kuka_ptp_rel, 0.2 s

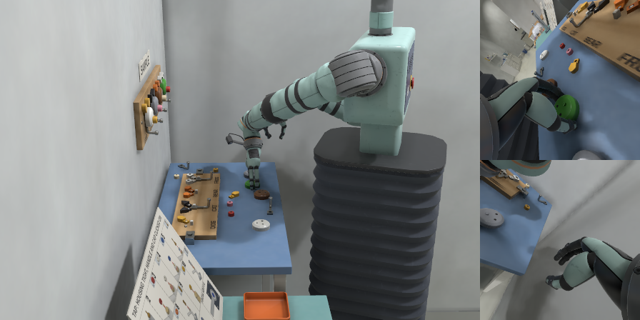R joints -3 21 -5 125 42 -97 44, 378 -268 935, 0 0 -100, 100 1 0, 31, tips 12 17 104, 20 61 105, 5 61 105. L joints 67 -10 -88 34 121 -128 -135, 381 -12 852, 0 0 -100, 48 -88 0, 48, tips 12 -9 105, 20 -69 106, 6 -70 105. Torso joints 371. Base. Camera -176 1676 1639, 31 -88 -37, -94 -33 -1

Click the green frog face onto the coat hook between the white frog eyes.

L: PTP_REL {A1 0.01, A2 0.06, A3 -0.01, A4 0.10, A5 0.04, A6 0.00, A7 0.04}
L: GRIP(30.8)
L: SET_thumb({thumb_x 1.9, thumb_y -20.9, thumb_z -5.1})
L: SET_index({index_x -0.8, index_y 10.7, index_z -2.0})
L: SET_middle({middle_x -1.0, middle_y 9.2, middle_z -2.3})
